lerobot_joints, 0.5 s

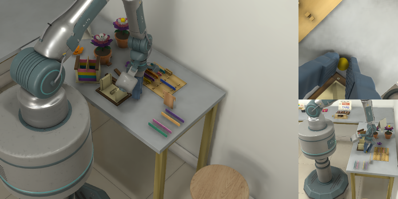R joints -15 57 111 -14 24 -104, 454 90 665, -16 -15 -98, -71 -66 22, 18. Torso joints 151. Camera -303 -1030 2058, 41 56 -72, 82 -57 3
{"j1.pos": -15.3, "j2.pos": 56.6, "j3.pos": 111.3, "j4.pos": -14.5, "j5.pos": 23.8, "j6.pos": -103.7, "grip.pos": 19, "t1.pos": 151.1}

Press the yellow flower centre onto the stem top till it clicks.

{"j1.pos": -18.4, "j2.pos": 51.7, "j3.pos": 107.3, "j4.pos": -2.6, "j5.pos": 33.6, "j6.pos": -95.3, "grip.pos": 10, "t1.pos": 151.2}
